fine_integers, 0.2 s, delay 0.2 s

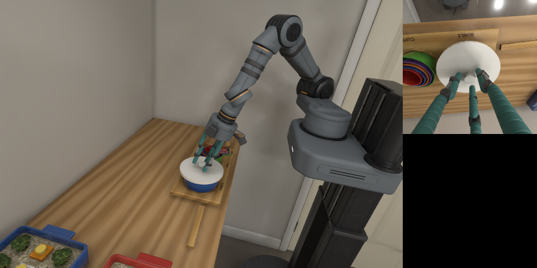R 451 76 110, 31 5 -95, -60 79 -15, 43. Base. Camera 315 812 608, 18 -88 -45, -97 -24 9
45088,7572,10994,-9324,26684,-721,4307,0,0,0

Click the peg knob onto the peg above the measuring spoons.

45099,7521,12279,-9328,26691,-723,4307,-5,2,0
